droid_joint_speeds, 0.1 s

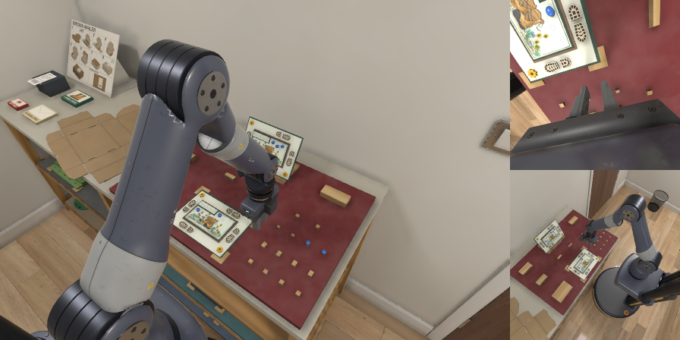R joints -1 46 97 1 37 -89, 481 12 67, 0 1 -100, 100 0 0, 25. Torso joints 545. Base. Camera 61 -285 764, 58 43 -69, 59 -81 -1

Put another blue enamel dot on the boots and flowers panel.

[0.60, 0.14, -0.37, 0.00, 0.23, -0.60, 0.78, 0.000, 0.000, 0.000, 0.00]
